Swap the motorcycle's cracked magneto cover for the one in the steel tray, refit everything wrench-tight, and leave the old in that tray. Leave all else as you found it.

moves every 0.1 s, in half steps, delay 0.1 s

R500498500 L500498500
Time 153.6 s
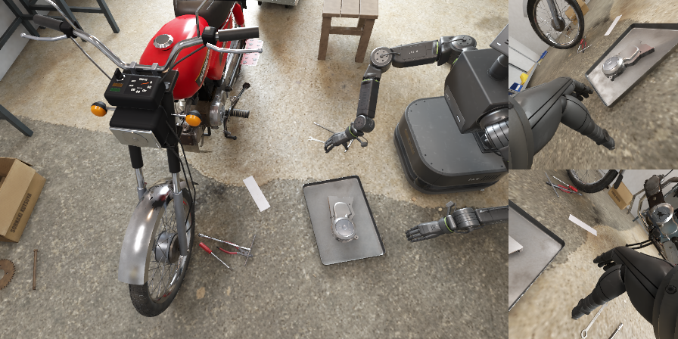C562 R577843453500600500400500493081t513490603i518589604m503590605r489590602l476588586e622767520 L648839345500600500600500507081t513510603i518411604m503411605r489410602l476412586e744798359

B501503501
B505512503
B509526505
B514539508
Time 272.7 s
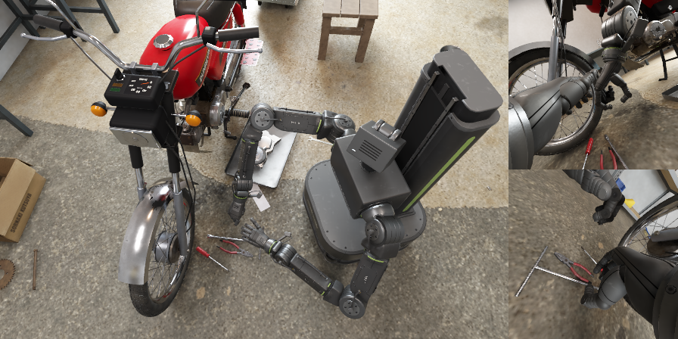C562 R459848373500600500455500410014t514521591i514558591m505537563r492534555l482533550e491750438 L471838355455573552571564472000t554420567i520433588m504429593r489435589l473442576e568822279

B497487428
B497486423
B497486420
B497486418
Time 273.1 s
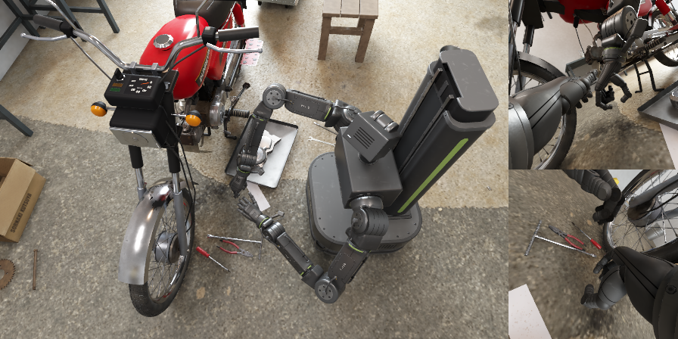C562 R460848407500600500438500422014t514521591i514558591m505537563r492534555l482533550e504750462 L469838387466573560564564457000t554420567i520433588m504429593r489435589l473442576e548823291

B497486418
B497486421
B498487426
B498488432
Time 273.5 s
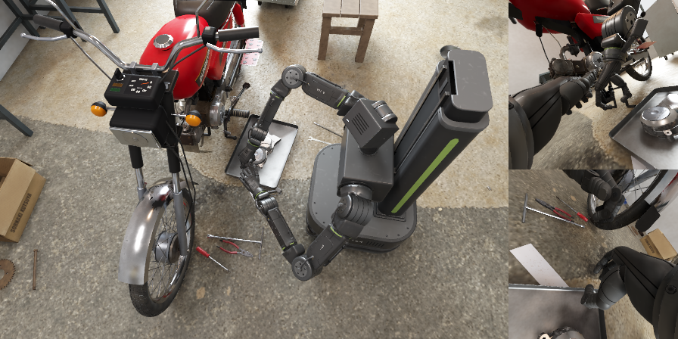C562 R470848443500600500422500438014t514521591i514558591m505537563r492534555l482533550e525750487 L473838421481573566552564444000t554420567i520433588m504429593r489435589l473442576e528823310

B498490440
B498491449
B499493460
B499495472
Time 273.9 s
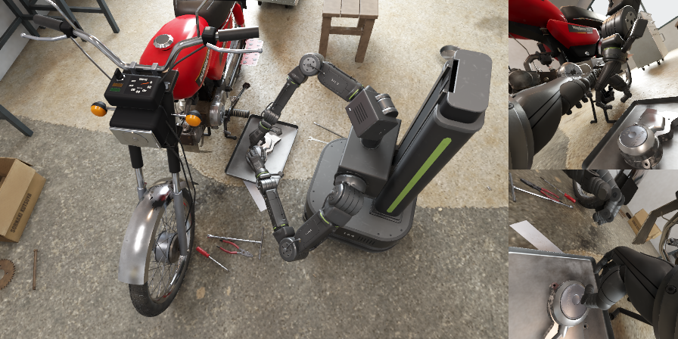C562 R481848467500600500412500452014t514521591i514558591m505537563r492534555l482533550e545750502 L481838445492573568542564436000t554420567i520433588m504429593r489435589l473442576e517823327

B500498485
hold
hold
hold
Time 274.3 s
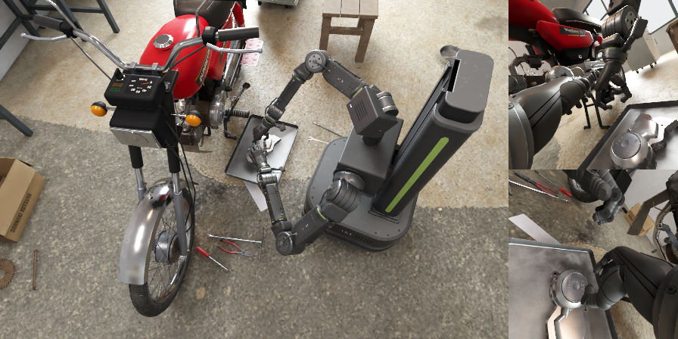C562 R485848472500600500411500455014t514521591i514558591m505537563r492534555l482533550e551750506 L483838450495573568540564435000t554420567i520433588m504429593r489435589l473442576e514823333

hold
L500500500
R501508498e498510499 L500508500e500510500
R501522498e498524499 L500522500e500524500
R500536500e498536499 L500534500e500536500
R500534500e498536499 L500534500e500536500
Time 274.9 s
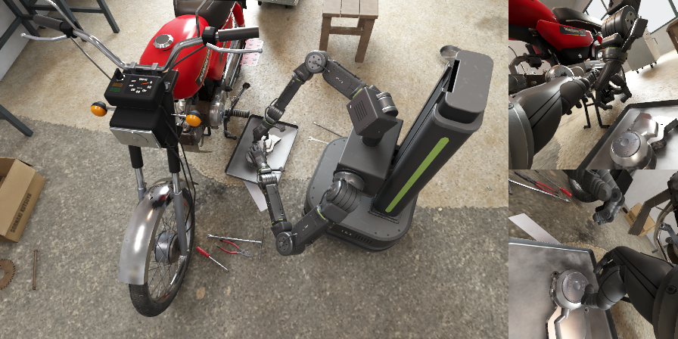C562 R484849472500600500411500455014t514521591i514558591m505537563r492534555l482533550e551752506 L483839450495573568540564435000t554420567i520433588m504429593r489435589l473442576e514824333

R500522500e498522499 Le500524500
hold
hold
hold
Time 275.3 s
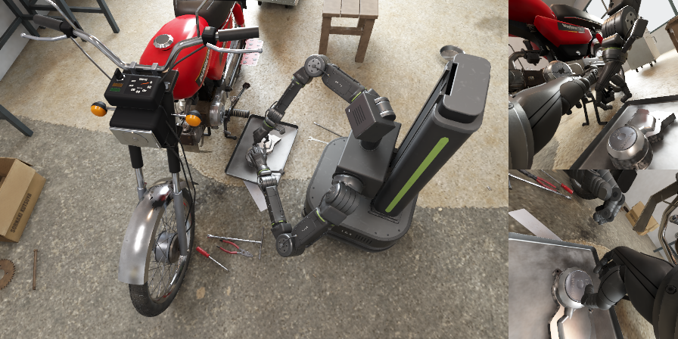C562 R484854472500600500411500455014t514521591i514558591m505537563r492534555l482533550e551756506 L483843450495573568540564435000t554420567i520433588m504429593r489435589l473442576e514829333

hold
Lt506508505i500498505m500499501
Lt510531520i500491514m500495505r500509497l501503499
Lt496558533i500483516m501489509r501523486l502511496
Lt465575532i500482510m501484510r502527477l506522487
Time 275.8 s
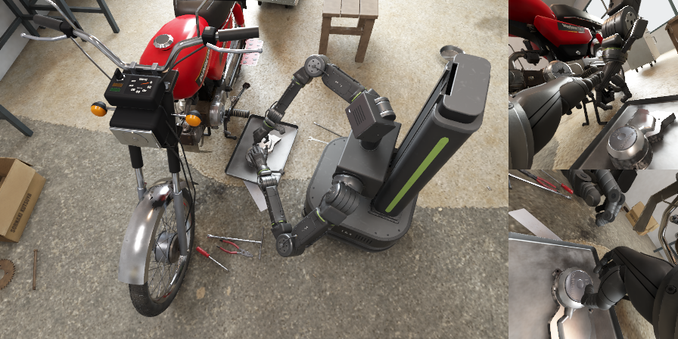C562 R484854472500600500411500455014t514521591i514558591m505537563r492534555l482533550e551756506 L483843450495573568540564435000t562436579i520426598m504426597r489440587l474444576e514829333

Lt454560519m501489506r502522471l507521478
Lt460540504m501492503l508513479
hold
Lt491508498
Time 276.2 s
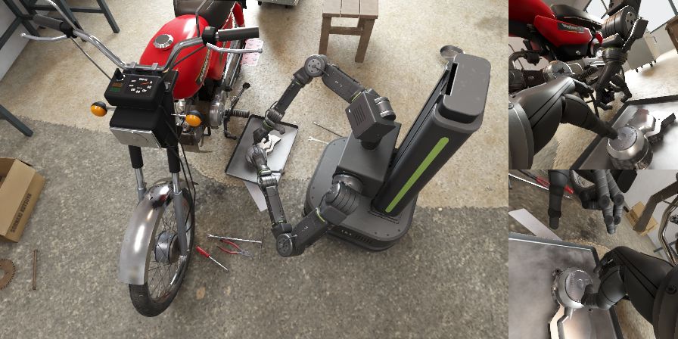C562 R484854472500600500411500455014t514521591i514558591m505537563r492534555l482533550e551756506 L483843450495573568540564435081t518506605i520411604m505411605r492466558l481467554e514829333

Lr500500499l501500498
Rt500498503i499503505
Rt500490511i498513512
Rt499478513i498524512
Rt501474509i500524507
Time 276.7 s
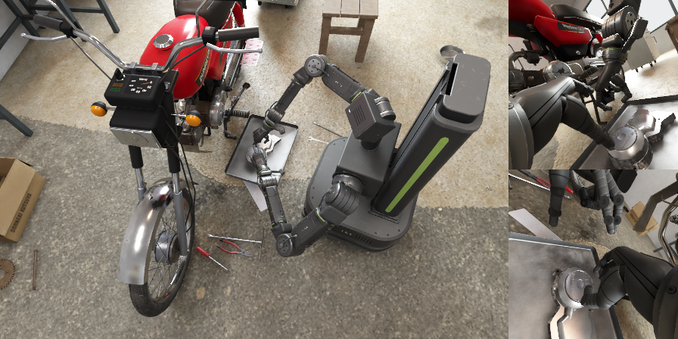C562 R484854472500600500411500455019t514518595i513563598m505537563r492534555l482533550e551756506 L483843450495573568540564435081t512511603i520411604m505410605r492466556l482467551e514829333

Rt499479503i501517501
Ri501508499
Rt498495499
hold
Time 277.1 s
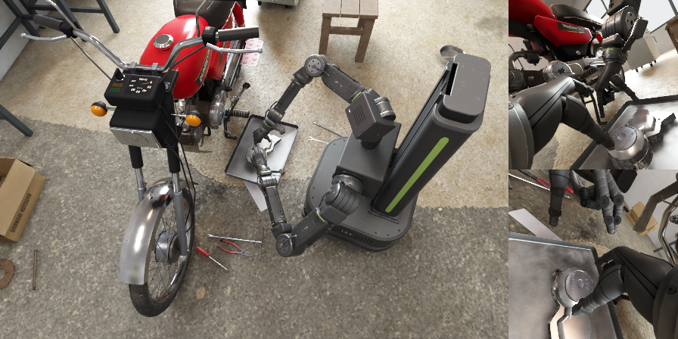C562 R484854472500600500411500455060t513490604i513589604m505537563r492534555l482533550e551756506 L483843450495573568540564435081t512510603i520411604m505410605r492466556l482467550e514829333

R501496498499500502500t500506501i500497501 Lt500496501i500503501m500503500
R501486490492500506500t500511501i500492502 L497494503499498507500t500490501i500508501m500509500
R500470482485500514500t500512501i500489502 L492486506497498516500t500487501i500512501m500512500
R498452472477500523500t500512500i500488501 L486478509495496524500i500511500m500512500
R495438469471500530500t500511500i500489500 L481474510494496532500i500510500m500512500
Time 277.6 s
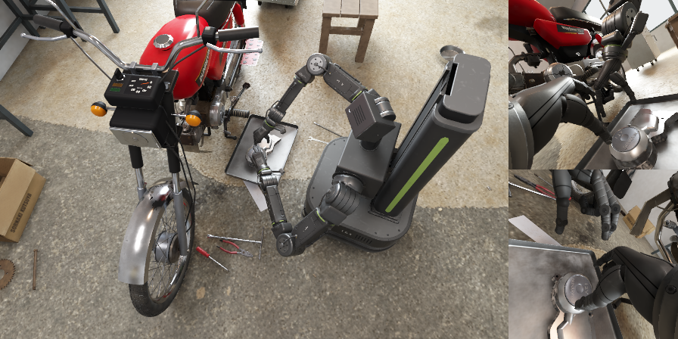C562 R484851470496600495411494455044t513501605i513580606m505537563r492534555l482533550e553758509 L482842451491573568537566434068t512501604i520422606m505420605r492466556l482467550e514829334

R494430471468502533500t500511500i500491500 L479470511494494534500i500510500m500512500
R494426479466502536500t500505500i500491500 L478470513494494537500t500497498i500510500m500510500
R495426490467504538500t500504500i500497500 L478468513493494539500t500492500i500504500m500505500
R495426503470506540500i500497500 L478468513493494539500t500497500m500501500
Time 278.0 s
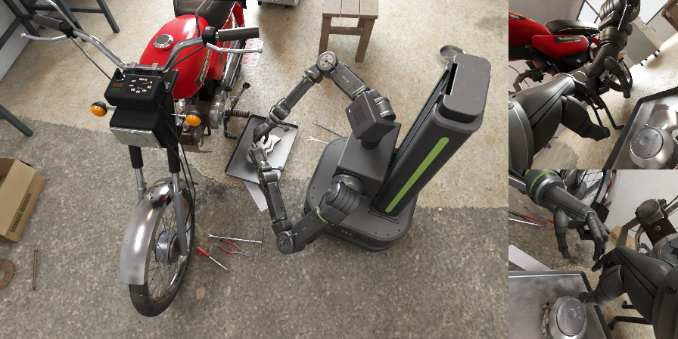C562 R483839464477595477414470459028t513512605i513568606m505537563r492534555l482533550e566770520 L478838452474572564526569432048t512495604i520434606m505433605r492466556l482467550e514830337

R493426517472508542500t500504499i500494499m500500499 L478468513493494539500t501486499i500507499m500508498r500500499l500500499
R492428530474508541500t502521496i503477495m500500497r500500498l500501498 L477470514491492537500t500499500i500501500m500501500
R492432549476510543500t500500499i500499500m500500499r499500500l500501500 L477470514493492539500t500497500
R491438562480512544500t500496501m500500501l500500501 L475470513493494539500t500501500
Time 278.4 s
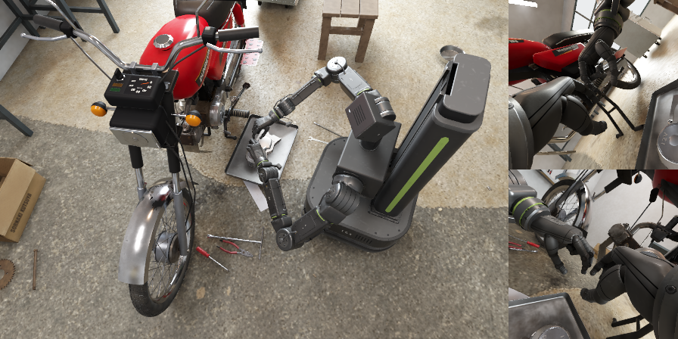C562 R480827467456582465422445470010t513523603i514554604m506537561r492534555l482533549e579783525 L474832455456567559512570430036t513486605i520437605m505437605r492466555l482467550e514831341

R492444578482514545500r500500501l500500501 L477470514493494539500t500499500m500499500r500500501
R493448593485516545500 L475470513493494539500
R494454607486518546500t500498500 L478470513494494537500
R496460616489518546500 L478470513494494537500
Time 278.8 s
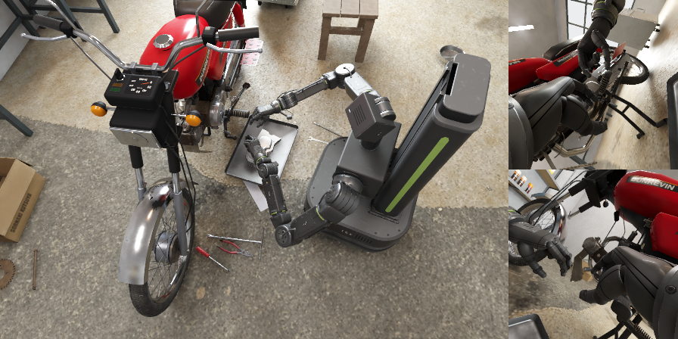C562 R478816480434564462437425482023t513515605i512564606m506537563r492534555l482533550e590795525 L469827457440558555499568427038t513486605i520436606m505435605r492467556l482467550e513832345

R498466623493520544500 L478470513494494537500
R501472629496520544500 L475470513493494539500
R505476634499522544500 L475472513493494539500
R502482632500522543500 L475472513491494537500
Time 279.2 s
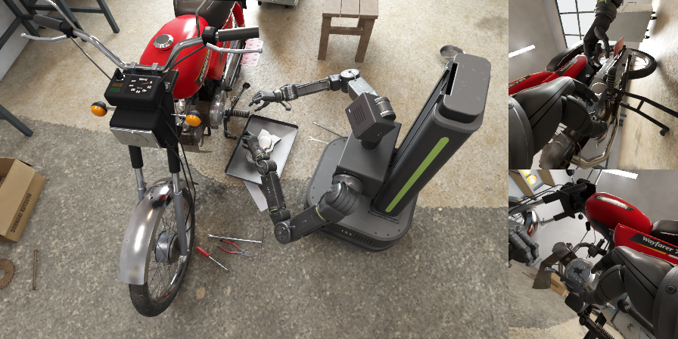C562 R477810501416544467457410491024t513514605i512564606m506537563r492534555l482533550e596802524 L465822459427546550487563424038t513486605i520436606m505435605r492467556l482467550e512832348

R475494619501520535500 L478472513492494536500
R446508599500516527500 L479472511494494534500
R428516567 L481478510495494530500
R429518536 L483484507496496523500
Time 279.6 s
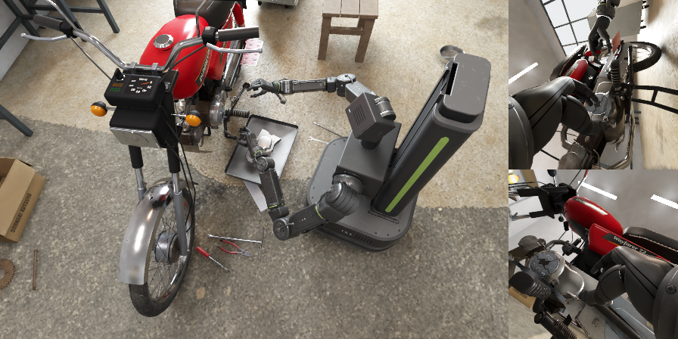C562 R472809521406526477474404494024t513514605i512564606m506537563r492534555l482533550e591806521 L460817461417531546477556420038t513486605i520436606m505435605r492467556l482467550e511832352

R451510513 L490488505498498514500
hold
hold
hold
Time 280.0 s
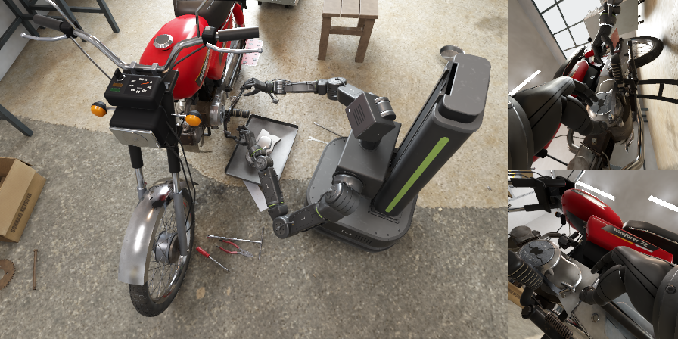C562 R465811525406525478476403495024t513514605i512564606m506537563r492534555l482533550e580807518 L459815462414525544474552419038t513486605i520436606m505435605r492466556l482467550e511832354

hold
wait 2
R477504493502500501500 L479506508
R452510488 L457512521
R431516482 L438516531
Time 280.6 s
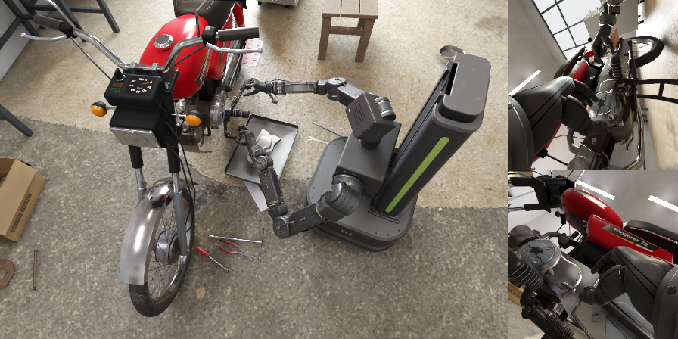C562 R464811524406525478476403495024t513514605i512564606m506537563r492534555l482533550e579807517 L458815462414525544474552419038t513486605i520436606m505435605r492467556l482467550e511832354

R425516482 L437516533
R441512485 L449512525
R461506490 L466508515
R483502495 L482502508
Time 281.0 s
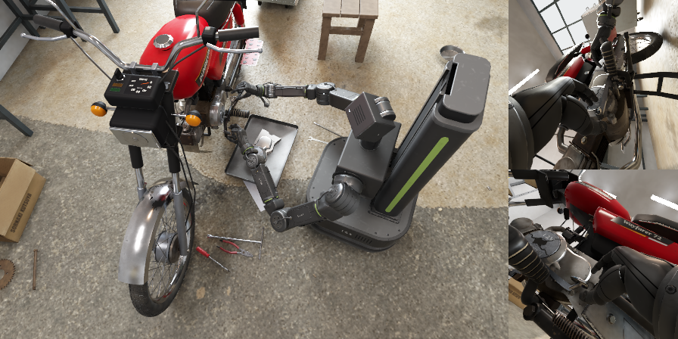C562 R452814522406524478476403494024t513514605i512564606m506537563r492534555l482533550e564806509 L448818467414525544474553419038t513486605i520436606m505435605r492467556l482467550e508829361

hold
L499498502499498502500
R501498498
L501498498
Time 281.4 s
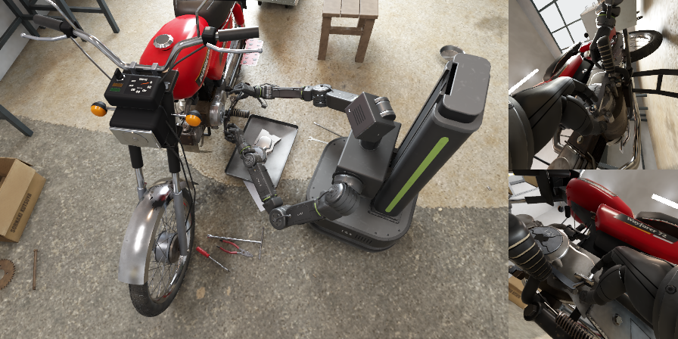C562 R450814521406524478476403494024t513514605i512564606m506537563r492534555l482533550e561806507 L445819468414525544474552419038t513486605i520436606m505435605r492467556l482467550e508829363

hold
hold
Rt500506500i500494500 Lt500495500i500505500m500505500
hold
Ri500494500 Lt500495500i500506500m500505500
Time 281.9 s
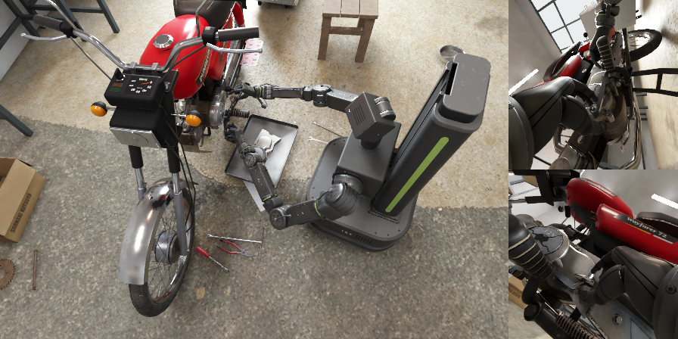C562 R450814521406525478476403494024t513514605i512564606m506537563r492534555l482533550e561806507 L446819468413525543474552419038t513486605i520436606m505436605r492467556l482467550e508829363

Rt500505500i500493500 Lt500495500i500506500m500505500
Rt500504500i501493500 Lt500496500i500506500m500505500
Rt500504500i501493500 Lt500495500i500506500m500505500
Rt500504500i501493500 Lt500495500i500506500m500505500
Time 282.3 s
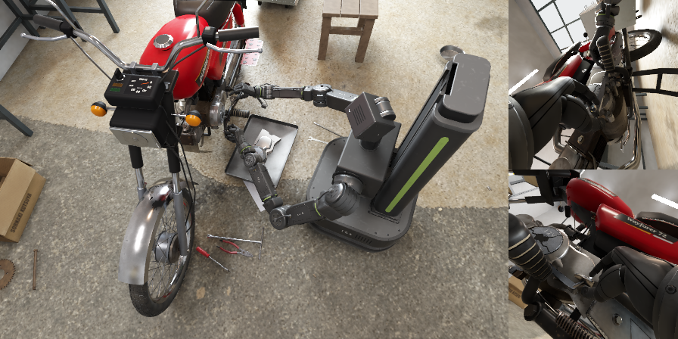C562 R450814521406525478476403494012t513522605i513555606m506537563r492534555l482533550e561806507 L445819468413525543474552419023t513479605i520444606m505443605r492467556l482467550e508829363

Rt500504500i501493500 Lt500495500i500506500m500505500
Rt500505500i501493500 Lt500495500i500506500m500503500
Rt500505500i501493499 Lt500495500i500506500m500500499
Rt500502500 Lt500495500i500507500
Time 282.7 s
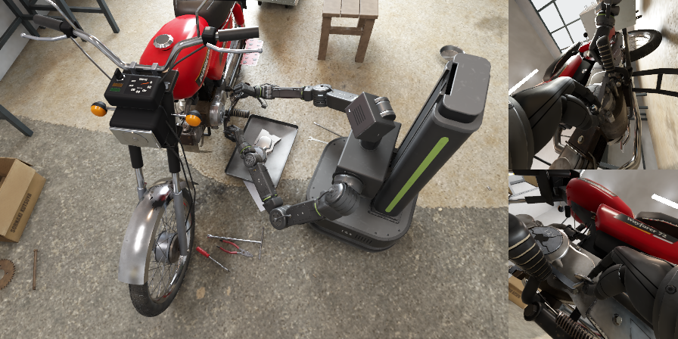C562 R450814521406525478476403494004t513526605i514547606m506537563r492534555l482533550e561806507 L446819468413525543474552419012t513474605i520451606m505447606r492466556l482467550e508829363

Rt501513495i502487494m500500499r500500499l500500499 Lt500494500
Rt503530485i505473482m500500497r500500498l500500498 Lt501482493i498509496m499510496r500500499
Rt507543470i510463466 Lt504468482i496516491m499518492r500500497l500500498
Rt508544466i510462462m500500497r500500498l501500498 Lt506460471i494521487m499523488
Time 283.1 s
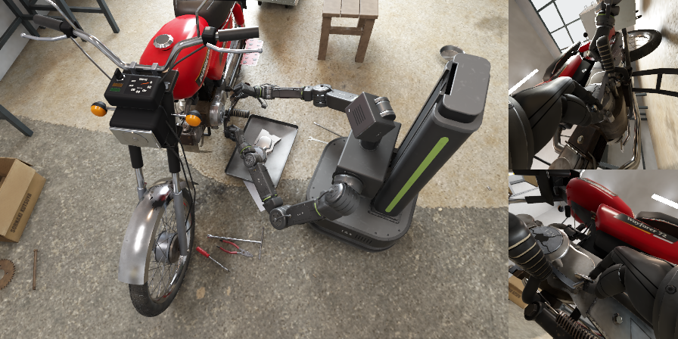C562 R450815521406525478476403494000t513529604i515540604m506537562r492534555l482533549e561806507 L445819468413525543474552419005t513469605i520456606m505447605r492467556l482467550e508829363

Rt508545466i510462463m500500497r500500498l501501498 Lt507459467i495522486m498525485l501500498
Ri511461462r500500498 Lt507459467m498526484r500500498l501499498
Rt508543467m500500497r500500498l500500498 Li495519489m498528484r500500498
Rr500500498l500500498 Lr500500498l500500498
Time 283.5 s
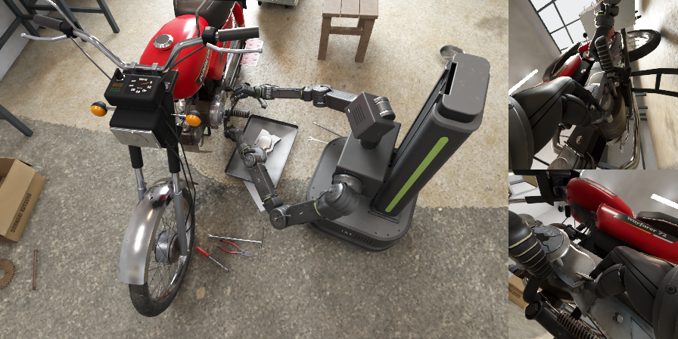C562 R450815521405524478476403494000t513531603i514541604m506537558r492534552l482534547e561806507 L445820468413524544474552419000t513466603i519460603m505447604r492467552l483466547e508829363

L503492497501500498500i495518489r500500498l500500498
Rm500500498r500500498l500500498
Lt507459467r500500498l500500498
hold
Rm500501498r500501498l500501499
Lm498528483r500499499l500499499
R504494498 L504492498
R506494500 L507492498
R508494499r499501499 L510492498
